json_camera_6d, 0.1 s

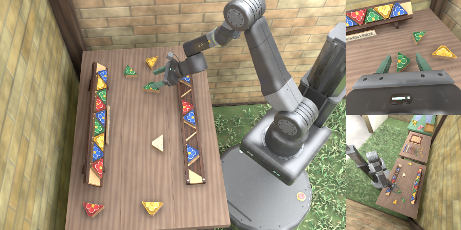R -81 -160 1528, -81 23 54, 12 -83 54, 68. Base. Camera 1264, 0 -54 -84
{"arm": {"position": [-0.081, -0.160, 1.528], "rotation": [-0.569, -0.503, -0.651, 0.121, -0.834, 0.538], "gripper": 0.068}, "base": [0.000, 0.000, 0.000]}

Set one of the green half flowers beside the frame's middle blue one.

{"arm": {"position": [-0.087, -0.154, 1.536], "rotation": [-0.566, -0.519, -0.640, 0.155, -0.830, 0.536], "gripper": 0.068}, "base": [0.000, 0.000, 0.000]}
